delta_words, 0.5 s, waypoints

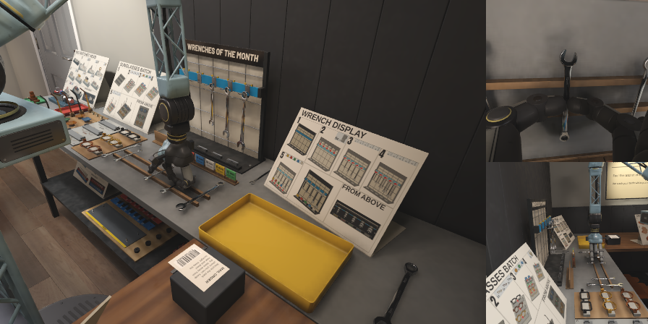R -209 571 868, -7 99 7, -73 -10 67, 0, tips 0 -14 157, 30 118 162, 0 10 159, -30 119 162. Camera 1437, 1 48 88, 100 -3 0

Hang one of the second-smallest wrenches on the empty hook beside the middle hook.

R up 20 tipaway 0 open 1t500503500i500490507m500496499r500497502
